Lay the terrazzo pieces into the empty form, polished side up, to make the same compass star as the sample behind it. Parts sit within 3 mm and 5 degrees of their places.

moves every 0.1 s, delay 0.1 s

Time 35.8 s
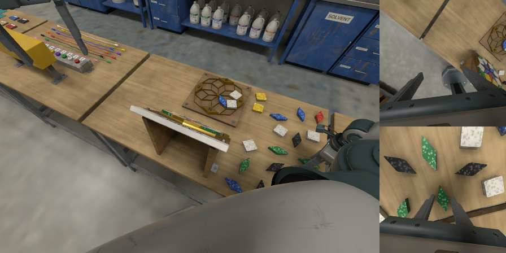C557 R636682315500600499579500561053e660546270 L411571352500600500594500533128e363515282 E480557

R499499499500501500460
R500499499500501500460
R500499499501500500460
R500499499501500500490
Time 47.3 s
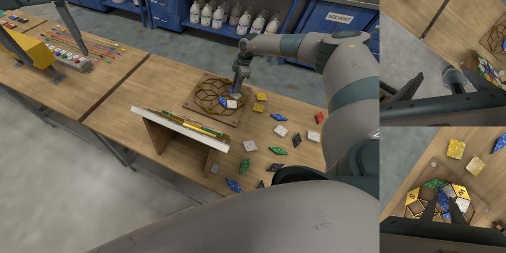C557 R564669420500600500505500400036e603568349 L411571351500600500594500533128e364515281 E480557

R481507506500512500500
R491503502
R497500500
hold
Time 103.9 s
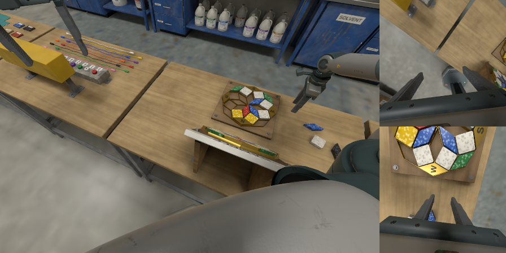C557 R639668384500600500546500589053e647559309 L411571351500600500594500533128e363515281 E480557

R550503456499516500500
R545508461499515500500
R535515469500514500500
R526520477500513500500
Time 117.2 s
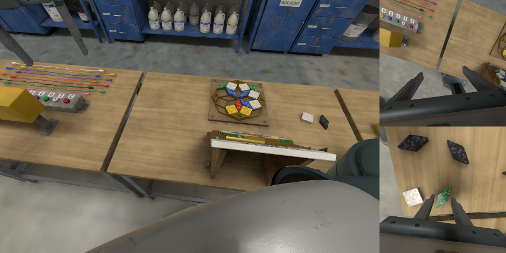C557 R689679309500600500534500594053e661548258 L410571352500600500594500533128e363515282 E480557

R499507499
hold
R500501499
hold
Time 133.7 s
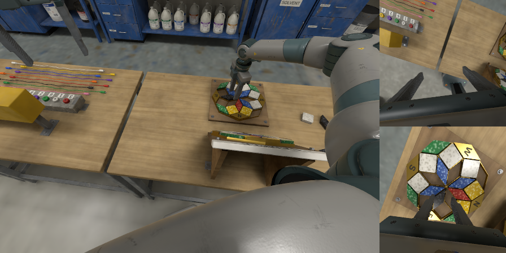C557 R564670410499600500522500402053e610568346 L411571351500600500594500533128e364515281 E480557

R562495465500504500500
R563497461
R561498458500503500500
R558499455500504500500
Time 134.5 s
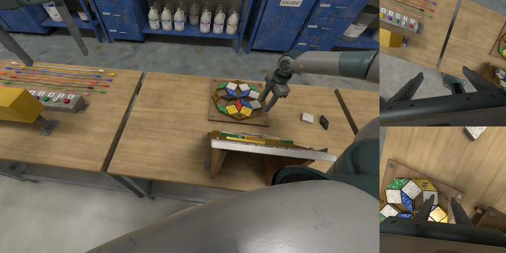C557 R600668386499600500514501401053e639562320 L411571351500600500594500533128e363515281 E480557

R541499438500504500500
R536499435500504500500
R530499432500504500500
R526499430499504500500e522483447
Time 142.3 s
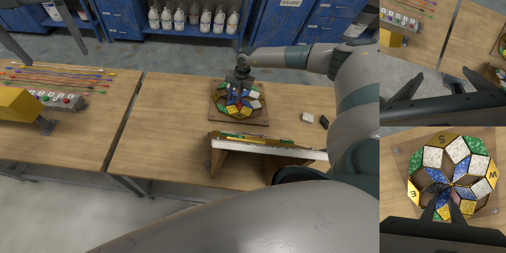C557 R561674403500600500586500450036e612570344 L411571351500600500594500533128e364515281 E480557

R499502498500500500507
hold
hold
R500498499
R500491499
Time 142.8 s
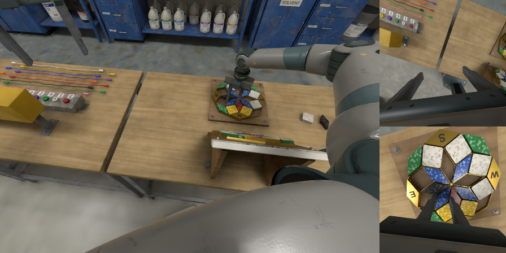C557 R560676403500600500586500450043e611571344 L411571351500600500594500533128e364515281 E480557

R501483499
R507479497
R515480495500500500510
R529485491
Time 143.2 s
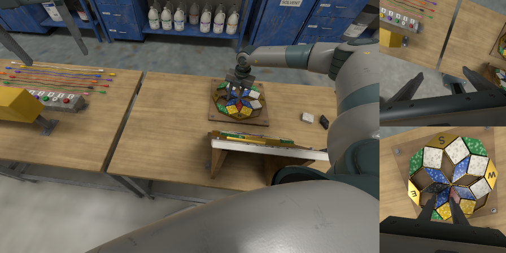C557 R561672403500600500586500450043e613570343 L411571351500600500594500533128e364515281 E480557

R542488488
R556492485500501500500
R566495482
R573497480
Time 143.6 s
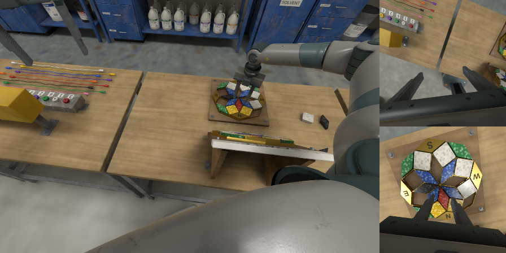C557 R572668400500600500586500450053e621567338 L411571351500600500594500533128e364515281 E480557

R575498480
R576498479
R575499480
R576499480
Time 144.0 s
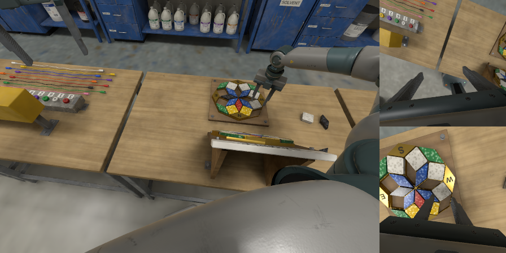C557 R595668394499600500586501449053e634564326 L411571351500600500594500533128e363515281 E480557

R576499480500501500500
R576499480
R576498480
R576498479
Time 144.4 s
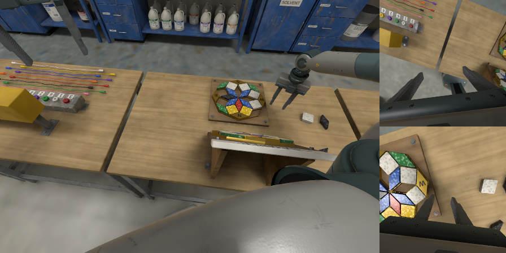C557 R619668388499600500586501449053e643561315 L411571351500600500594500533128e363515281 E480557

R576498480
R575499479
R575499480500501499500
R576499480
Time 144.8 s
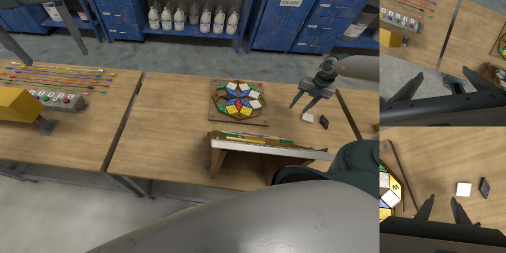C557 R643668382499600500586501448053e648559307 L411571351500600500594500533128e363515281 E480557

R575499481
R570503481
R561508483
R548515487e492511512
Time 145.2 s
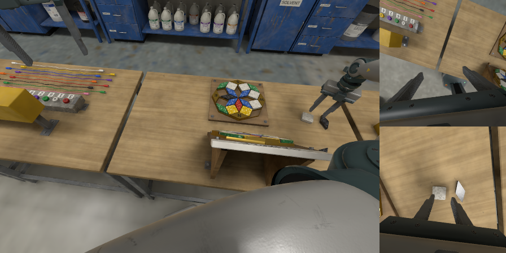C557 R663668376499600500585501448053e650559303 L411571351500600500594500533128e363515281 E480557

R535519490e490514516
R522516494
hold
hold
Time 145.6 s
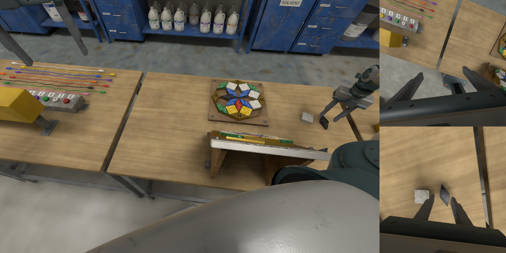C557 R679674372499600500585501448053e647562306 L410571351500600500594500533128e363515281 E480557

hold
hold
hold
R498505499
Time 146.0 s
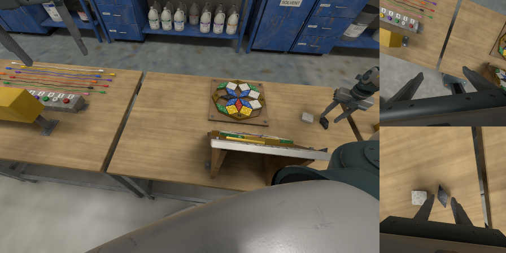C557 R681675372500600500585500448053e647563307 L410571351500600500594500533128e363515281 E480557

R498512499500501500500
R498516499
R499515498
R499511498
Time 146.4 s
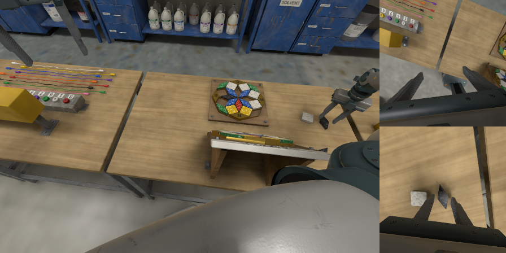C557 R680678372500600500585500447053e646565308 L411571351500600500594500533128e363515281 E480557

R499507498
hold
hold
hold
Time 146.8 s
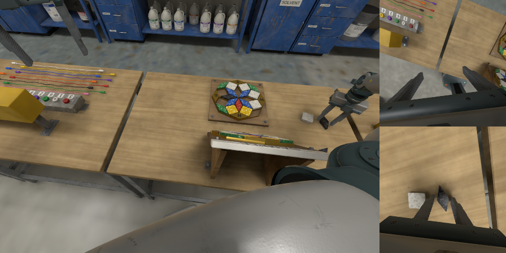C557 R680682372500600500585500447053e645567310 L411571351500600500594500533128e363515281 E480557

R500499499500500500460
R500499499500500500460
R499499499500500500464
hold
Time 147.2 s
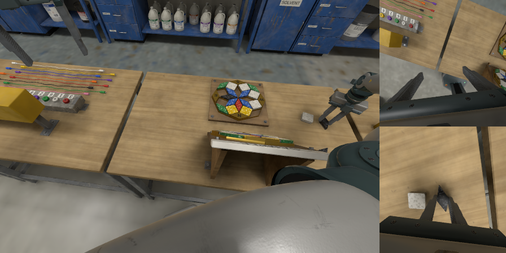C557 R680682372499600500585500447036e645567310 L411571351500600500594500533128e363515281 E480557

R499497498
R499490498
R498482499
R493472502
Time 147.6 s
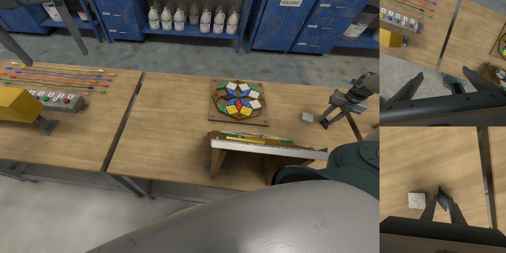C557 R680681372500600500585500447036e645567310 L411571351500600500594500533128e363515281 E480557

R485467505
R473468511
R461474516
R449481523
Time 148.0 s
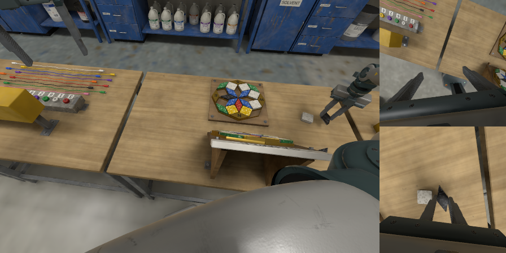C557 R675672374500600500585500447036e648561306 L410571351500600500594500533128e363515281 E480557

R440487528500499500500
R434492531
R431495531
R431497531
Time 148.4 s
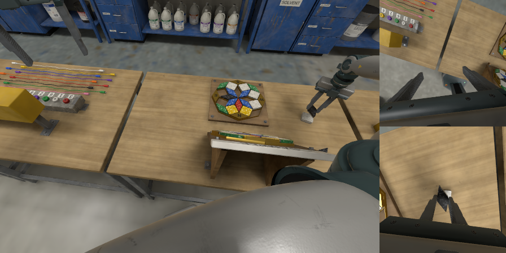C557 R660669382500600499585500447036e647560308 L410571351500600500594500533128e363515281 E480557

R430497531
R431498530e476505533
R431498531501499501500
R431498531
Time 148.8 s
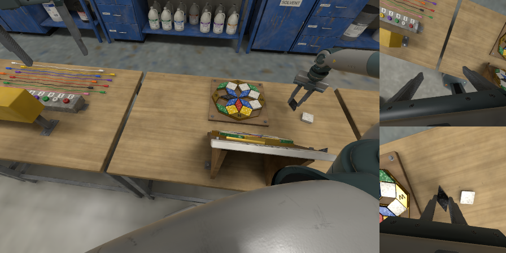C557 R636668393500600500585500448036e642562316 L411571351500600500594500533128e363515281 E480557

R431498531
R431498531
R431497531
R431497531
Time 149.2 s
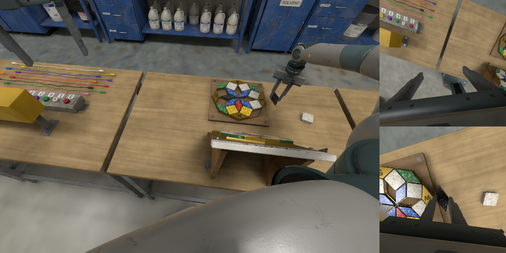C557 R617668402499600500586501448036e633564326 L411571351500600500594500533128e363515281 E480557

R431497531
R431498531
R432498531
R437500528501499499500
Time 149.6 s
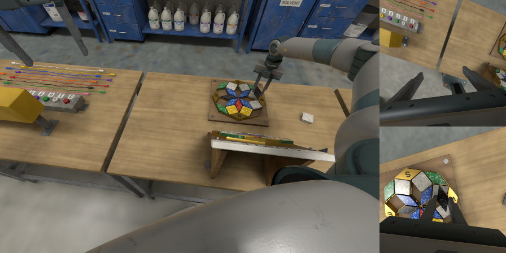C557 R593668414499600500586501448036e621567338 L411571351500600500594500533128e363515281 E480557

R444502525e449508531
R455506519
R467508514
R480506508
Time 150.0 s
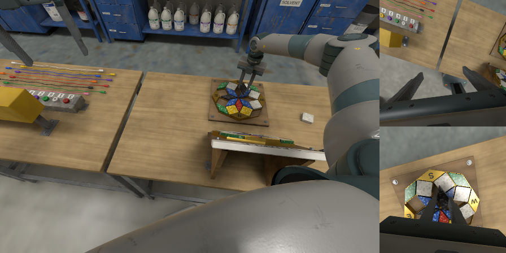C557 R578669422500600500586500449036e607569347 L411571351500600500594500533128e364515281 E480557

hold
hold
hold
hold
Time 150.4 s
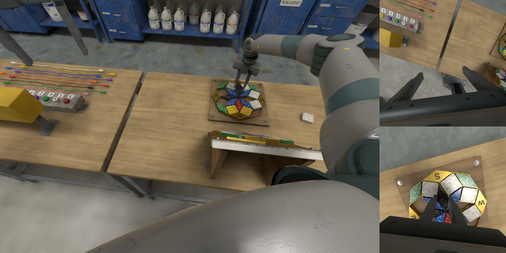C557 R573671424500600501586500449036e602570350 L411571351500600500594500533128e364515281 E480557

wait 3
R500498498
hold
hold
R500502498
R500507497499499500500
R499510497
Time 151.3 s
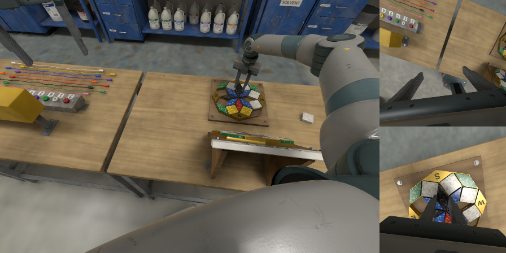C557 R573671424500600501586500449036e602570350 L411571351500600500594500533128e364515281 E480557

R499510498
R499508498
R499505499501500500510
R499502498501500500507
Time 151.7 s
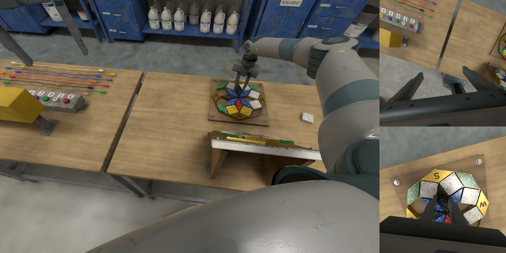C557 R573675424500600499586500450036e600573350 L411571351500600500594500533128e364515281 E480557

R499499498
R500491498
R501483498
R506479496
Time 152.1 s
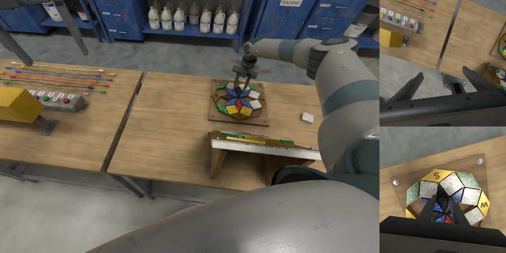C557 R573675424500600500586500450043e600573350 L411571351500600500594500533128e364515281 E480557

R513480491500500500527
R527484485
R539488478500499500500
R552491473
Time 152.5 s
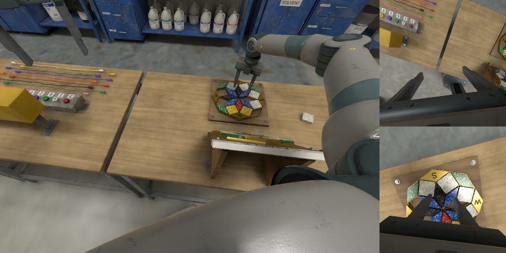C557 R577670422500600500586500450070e606569348 L411571351500600500594500533128e364515281 E480557

R560494468
R566496465500499500500
R568498463
R568498463499498500500
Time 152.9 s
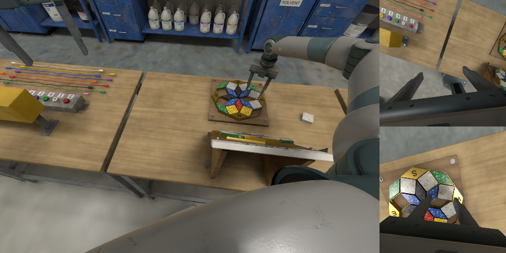C557 R594668413500600501587500451070e620566338 L411571351500600500594500533128e363515281 E480557

R568499463
R568498464
R569499464500499500500
R569499463500499500500
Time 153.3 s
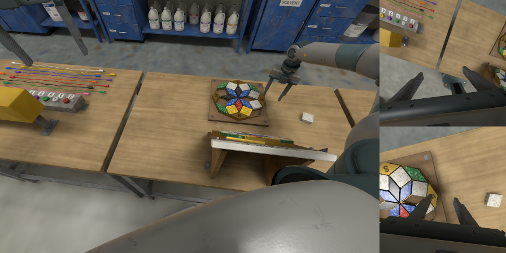C557 R615668402500600500588500452070e633564326 L411571351500600500594500533128e363515281 E480557

R569499463
R569498463500499500500
R569499464500499500500
R564503467
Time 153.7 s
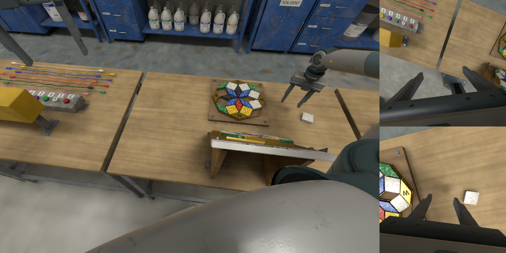C557 R637668391499600500588500453070e643561315 L411571351500600500594500533128e363515281 E480557

R556508471500499500500
R544515476
R532520483500499499500
R519516489500499499500
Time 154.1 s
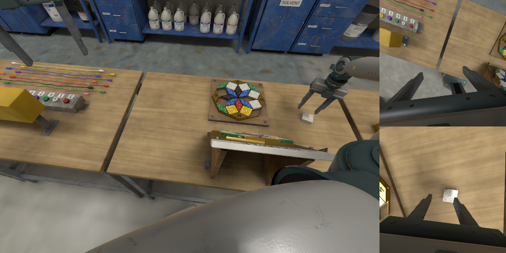C557 R656670381499600500589501454070e647560308 L411571351500600500594500533128e363515281 E480557

R509510494
hold
hold
R500498498
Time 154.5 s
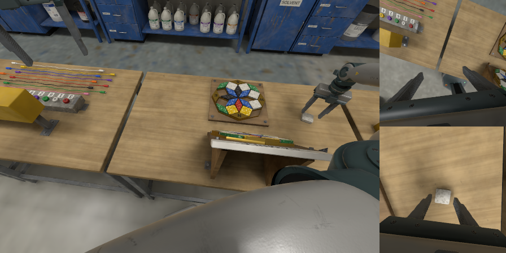C557 R660675379500600500589500455070e647562308 L411571351500600500594500533128e363515281 E480557

hold
R499502498
R499509499
R498514499e493507510
R499516499e492508511
